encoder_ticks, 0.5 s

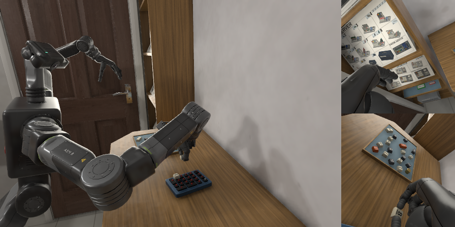R joints 81 69 -57 87 113 -85 -54, 487 -360 61, 0 0 -100, 30 95 1, 6, tips 18 32 107, 19 60 108, 6 45 63, -10 43 56, -22 42 51. L joints 5 128 43 109 115 -77 42, 406 273 310, 0 0 -100, -100 0 0, 96, tips 15 12 123, 21 -106 124, 4 -106 125, -13 -107 122, -28 -104 102. Torso joints 190. Base. Camera 118 -959 451, 46 84 -29, 87 -49 -5
2973,2834,1402,3043,3339,1084,1432,6,18,32,107,19,60,108,6,45,63,-10,43,56,-22,42,51,2107,3499,2535,3294,3358,1167,2529,96,15,12,123,21,-106,124,4,-106,125,-13,-107,122,-28,-104,102,190,0,0,2048

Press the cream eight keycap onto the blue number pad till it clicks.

2946,2840,1414,2915,3371,956,1190,0,19,43,101,20,51,103,6,45,63,-10,43,56,-22,42,51,2107,3499,2535,3294,3358,1167,2528,96,15,12,123,21,-106,124,4,-106,125,-13,-107,122,-28,-104,102,190,0,0,2048
